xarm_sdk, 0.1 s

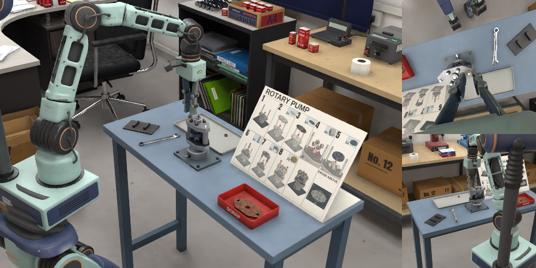R 484 -168 186, 0 0 -100, 25 97 0, 20. Base. Camera -782 -1147 981, 70 52 -49, 60 -80 2
arm.set_servo_cartesian([483.7, -167.5, 185.6, 180.0, 0.0, 165.7])
arm.set_gripper_position(124)
base.move(0.0, 0.0, 0.0)

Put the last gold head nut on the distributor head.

arm.set_servo_cartesian([504.5, -171.9, 217.6, 180.0, 0.0, 179.7])
arm.set_gripper_position(143)
base.move(-0.1, 0.2, 0.0)
